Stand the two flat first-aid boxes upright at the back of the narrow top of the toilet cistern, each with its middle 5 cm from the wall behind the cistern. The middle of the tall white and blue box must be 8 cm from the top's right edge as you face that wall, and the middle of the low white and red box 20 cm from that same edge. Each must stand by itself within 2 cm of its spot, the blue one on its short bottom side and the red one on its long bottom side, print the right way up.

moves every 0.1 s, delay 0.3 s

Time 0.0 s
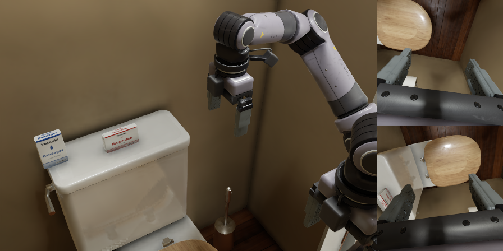C541 R522650423501600500548500412094e571620470 L557643338500600500548500412094e622611317

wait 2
R499500501499501500500
R497501502497503500500
R495501503494505501500e504503506
R493501503492507501500e506503508
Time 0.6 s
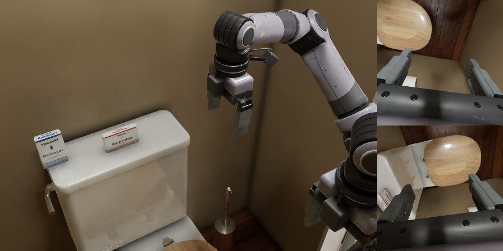C541 R522650423501600500548499412094e571620470 L557643338500600500548500412094e622611317

R492501504490509502500e506505510
R489501505488511502500e507507513
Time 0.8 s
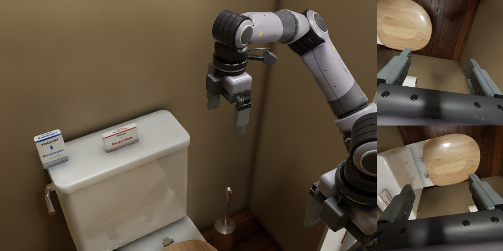C541 R521650423501600497546497411094e571620471 L557643338500600500548500412094e622611317

R487501506485513501500e507509514
R485501507483515501500e507511515
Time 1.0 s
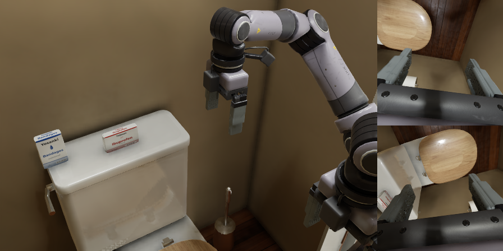C541 R519650424499599490540491409094e572621472 L557643338500600500548500412094e622611317

R482501509481516501500e508514516
R479501510479517501500e508515517
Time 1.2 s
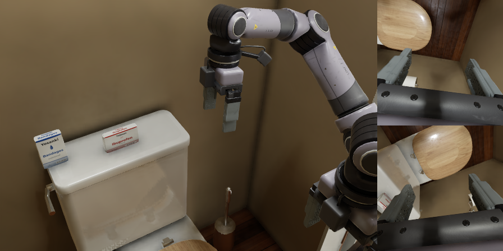C541 R517650426496598480532483407094e574622475 L557643338500600500548500412094e622611317

R477501510478519500500e507518517
R475501511476521499500e506520517
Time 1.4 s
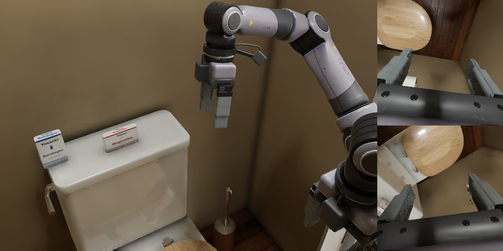C541 R513651427492594468521470407094e575625478 L557643338500600500548500412094e622611317

R471501513474521499500e506522516
R469501515473522498500e504524515
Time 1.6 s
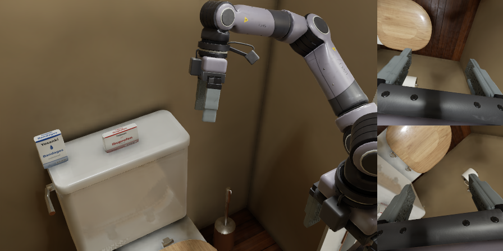C541 R508651430486588454508455411094e577628482 L557643338500600500548500412094e622611317

R467502516472523496500e502527514
R464504517471523495500e500528512
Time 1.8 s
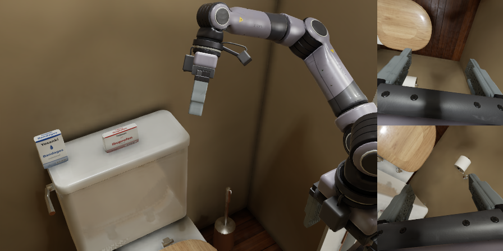C541 R502651433478578441494439421094e578633486 L557643338500600500548500412094e622611317

R462507517470522494500e497528509
R461510517470522493500e496529507
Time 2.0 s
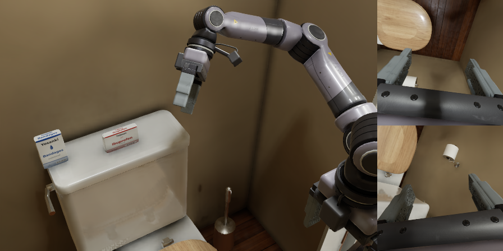C541 R495651436468565431480424438094e579638489 L557643338500600500548500412094e622611317

R459512516470522492500e493528504
R459515514470521490500e490527501
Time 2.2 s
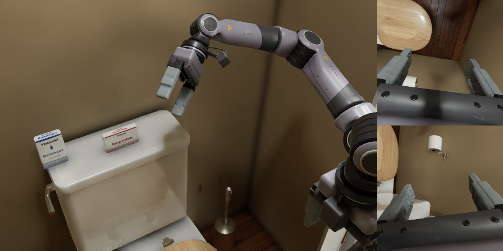C541 R487653440458550424468414461094e579644492 L557643338500600500548500412094e622611317

R459519512471521489500e488527499
R459521509472520488500e486524496
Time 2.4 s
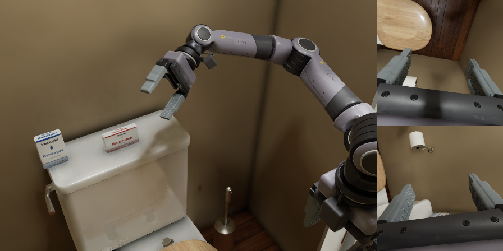C541 R478655444447534423459410489094e578651493 L557643338500600500548500412094e622611317

R460524505473519488500e484521494
R461526501475518488500
